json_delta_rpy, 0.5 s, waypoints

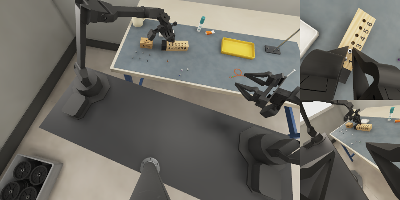R 219 -220 217, 41 83 -38, 88 -46 -6, 66. L 506 122 59, 24 -44 -87, -84 -53 4, 9. Camera -152 21 630, 37 14 -92, 36 -93 0

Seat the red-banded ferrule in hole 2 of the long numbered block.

{"right": {"rotation": {"roll": 0.0, "pitch": -0.1, "yaw": 0.0}}, "left": {"position": {"x": 0.3, "y": -0.4, "z": -2.8}, "rotation": {"roll": -0.3, "pitch": -0.2, "yaw": 0.1}, "grip": 0.00}}
